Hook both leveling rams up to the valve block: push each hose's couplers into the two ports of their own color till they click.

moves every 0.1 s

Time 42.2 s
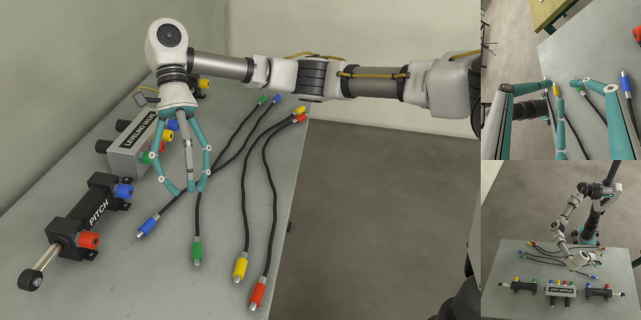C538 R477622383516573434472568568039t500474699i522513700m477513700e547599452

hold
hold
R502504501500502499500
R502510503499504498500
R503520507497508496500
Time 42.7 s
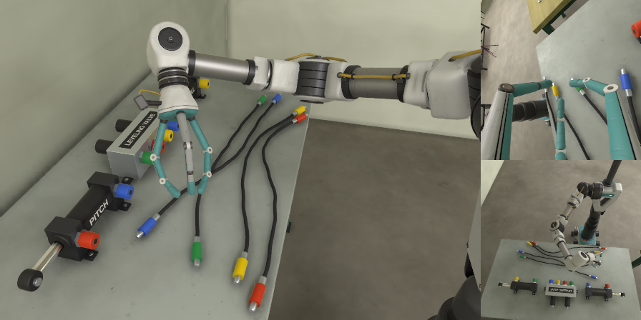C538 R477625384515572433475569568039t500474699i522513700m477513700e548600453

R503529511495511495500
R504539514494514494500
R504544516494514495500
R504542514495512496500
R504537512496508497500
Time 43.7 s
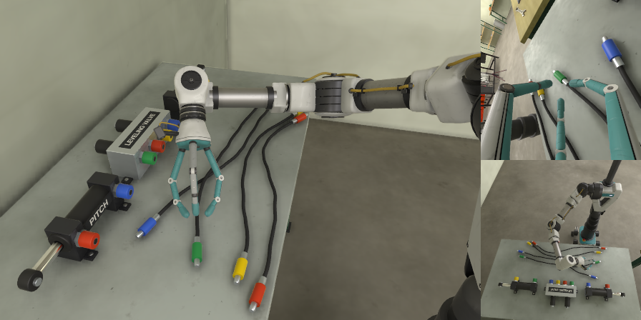C538 R478648392506564424496577564039t500474699i522513700m477513700e562614458

hold
hold
R501501495
R501504492
R502510485
R502514481
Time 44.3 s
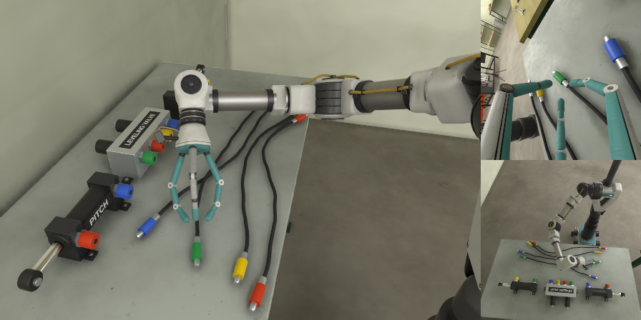C538 R478650389506564424496577564039t500474699i522513700m477513700e562615457

R502517477
R502517477501500501500
R502517477
R503516479
R502513482
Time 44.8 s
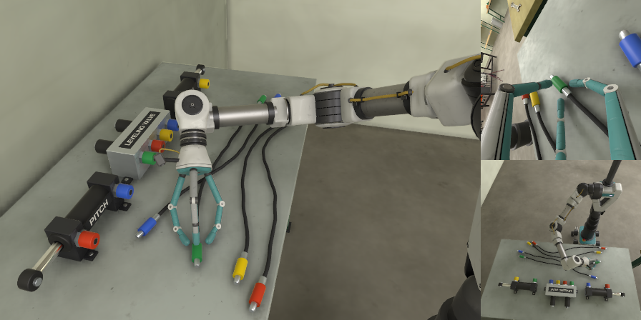C538 R478658380505565424495576565039t500474699i522513700m477513700e562619454

R502509486
R501506490
R502506493t500503500i497500500m503500500
R501507495t500505500i495500500m505500500
R501507497i496500501
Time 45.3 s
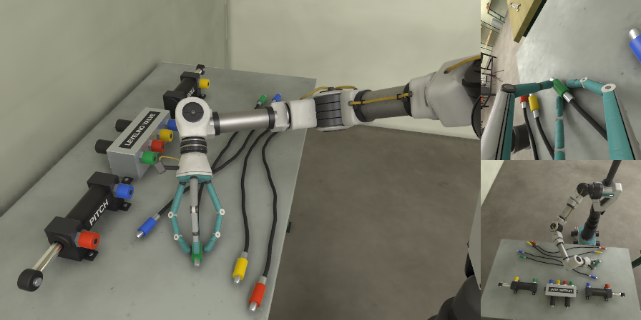C538 R478660376505565424495576565028t500478699i518507698m481507698e561621453

R501506498t500505500i496501501m504501501
Rt500505500i496502501m504502501
Rt500500499i496502501m504502501
Rt500501500i499504501m501504501
Rt500509497i491499497m509499497
Rt500511497i490499497m510499497
Rt500512497i489498497m511498497
Ri488496496m512497496
Rt500512497i487495496m513495496
Rt500513496i485494495m514494495
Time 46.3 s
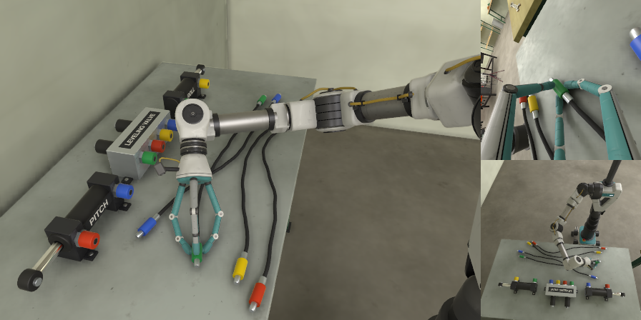C538 R478660376505564424495577564020t500481699i514504698m486504698e561621452

Rt500514496i484494495m516494495
Rt500515496i483493494m517493494
Rt500516495i482492493m518492493
R501500500t500517495i480491492m520491493
R501495501501501500500t500518495i479490492m521490492
R502486503501505500500t500519494i477489491m522490491
R502476506500510500500t500519494i476488490m524488490
R502466510500517501500i474486488m526486488
R501462514499523501500t500517494i472485487m527485487
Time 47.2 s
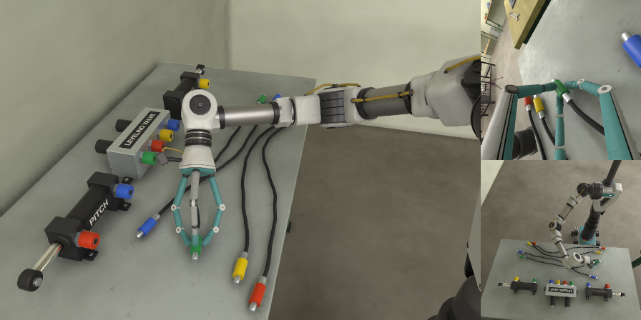C538 R478654378497565424502576565017t500485698i514505699m486505698e566620456

R501463520499527501500t500518494i471485486m528484487
R500467525499529501500t500519493i469484485m530484485
R499472530499529501500
R498478533499529501500t500521493i467483484m533483484
R497485536499529501500t500522492i466482482m534483483
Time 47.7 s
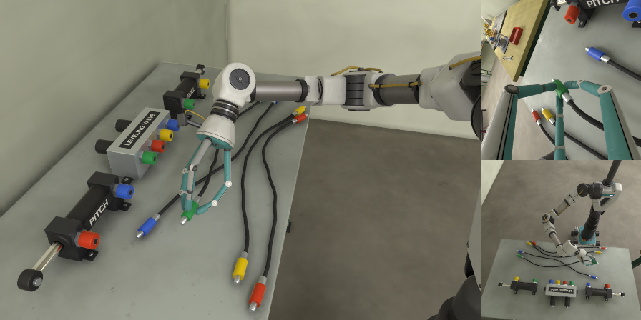C538 R476641390465564431527577558017t500485698i514505698m486505698e583614469

R496490537499529501500i465482482m535482482
R496494538499529501500t500523491i463481480m536481481
R495496537499528501500t500524491i462481480m538481480
R495498537499528501500t500525490i461480478m539480479
R495499537500529501500t500526490i460479478m540480478
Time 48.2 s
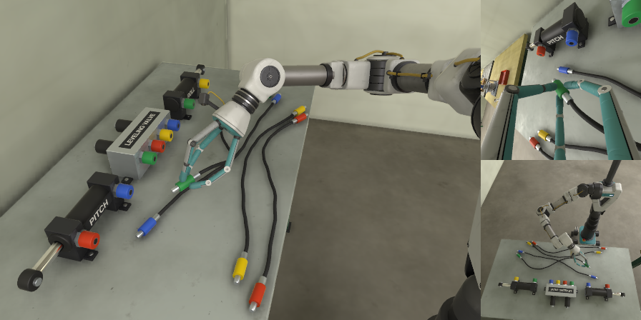C538 R472638407440562449546578542016t500485697i514505698m486505698e598606476

R495501537500529501500t500526489i458479476m541479476
R494502536500529501500t500527489i457478475m543478475
R492505535499529501500
R491508534499529501500
R491512530499530501500
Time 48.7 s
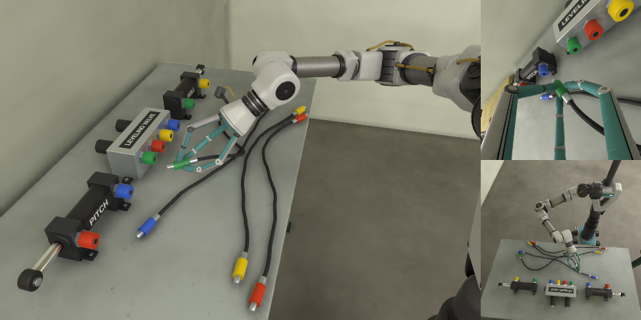C538 R468640427423561482559580516016t500486697i513505698m486505698e604602478

R491515525500530501500
R492517517500529501500
R492517510500528501500t500526490m544479475
R495513504500522501500
R497509500500516500500
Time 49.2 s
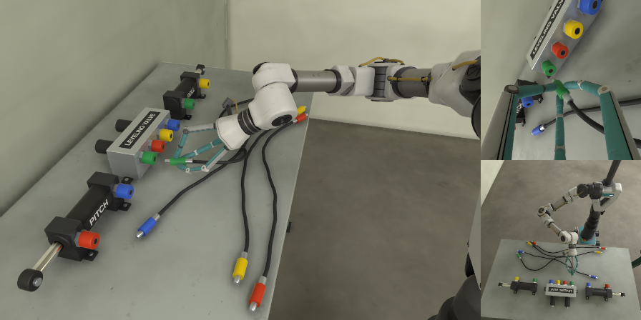C538 R464648437421560514559580491016t500486697i513505698m486505698e597612473

R499504499500509500500i456479475m544479475
hold
hold
hold
hold
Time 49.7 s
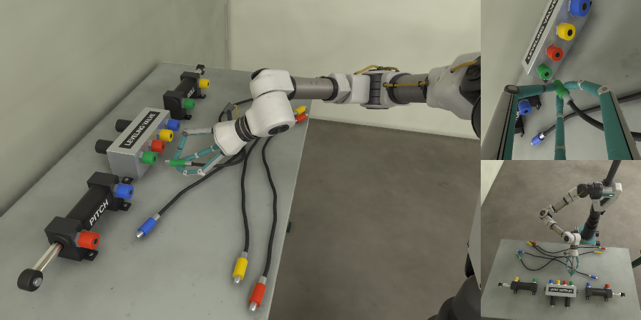C538 R464649437422560520558580486016t500486697i513505698m486505698e595615471

R497499499501500502500
R494499499501501504500
R492499500502501506500
R491499500501500506500t500525491i455479474m545480475
R491499500501500506500
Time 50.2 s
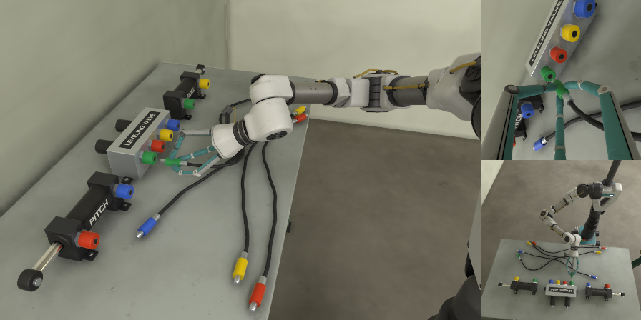C538 R460649438419554521553584487016t500486697i513505698m486505698e595617470

R491499501501500505500
R491499500
R492498501
R492498501
R492498501
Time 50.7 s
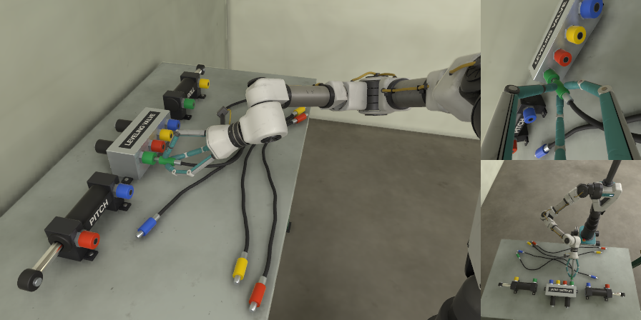C538 R456649439417551522550586487016t500486697i513506698m486506698e594619469

R492498501
R491499501t500524491i455480474m545480474
R489499502
R486499503i456480475m544480475
R485498503
